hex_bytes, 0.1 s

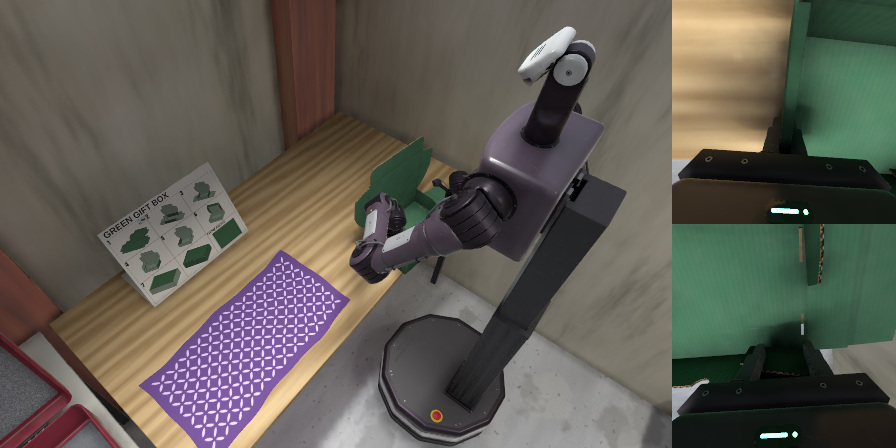R 428 1244 1039, 0 100 0, 72 0 70, 55. L 200 1271 910, -1 100 0, 72 1 70, 9. Base. Camera 2073, 1 77 64, 100 -1 0

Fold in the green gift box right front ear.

800800800800800800811800800800800800800F66800800800
